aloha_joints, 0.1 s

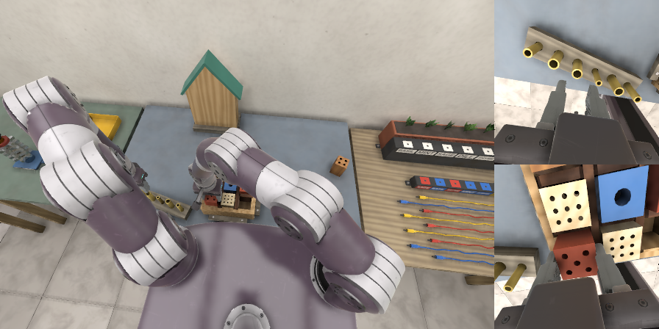R joints -55 61 23 71 0 25 55, 313 180 927, -1 0 -100, 0 -100 0, 50. L joints 46 38 33 99 -1 10 -45, 300 438 978, 0 0 -100, 0 -100 0, 30. Torso joints 898. Base. Camera 8 11 1756, 49 5 -87, 11 -99 0
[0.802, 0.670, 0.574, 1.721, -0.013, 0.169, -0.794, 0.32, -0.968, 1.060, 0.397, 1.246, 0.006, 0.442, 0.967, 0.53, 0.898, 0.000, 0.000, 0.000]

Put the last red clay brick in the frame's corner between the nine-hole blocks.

[0.802, 0.669, 0.574, 1.722, -0.013, 0.168, -0.795, 0.32, -0.968, 1.104, 0.395, 1.214, 0.006, 0.434, 0.966, 0.40, 0.898, 0.000, 0.000, 0.000]
